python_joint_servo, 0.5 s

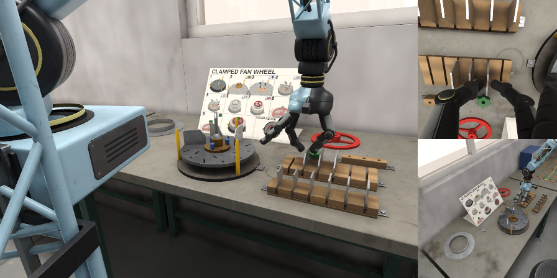R joints 55 44 19 108 -25 32 -98, 551 -405 86, 1 0 -100, 19 98 0, 13, tips 0 -19 176, 30 122 159, 0 17 178, -30 125 157. Torso joints 609. Base. Camera -235 -378 400, 88 31 -35, 31 -95 -6
arm.servo_j([0.952, 0.765, 0.335, 1.883, -0.428, 0.557, -1.714])
arm.gripper.move(0.013)
arm.move_thumb(0.000, -0.019, 0.176)
arm.move_index(0.030, 0.122, 0.159)
arm.move_middle(0.000, 0.017, 0.178)
arm.move_ring(-0.030, 0.125, 0.157)
torso.move(0.609)
base.move(0.000, 0.000, 0.000)

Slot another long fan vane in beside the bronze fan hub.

arm.servo_j([0.939, 0.784, 0.319, 1.882, -0.441, 0.535, -1.702])
arm.move_thumb(0.000, -0.020, 0.175)
arm.move_index(0.030, 0.126, 0.156)
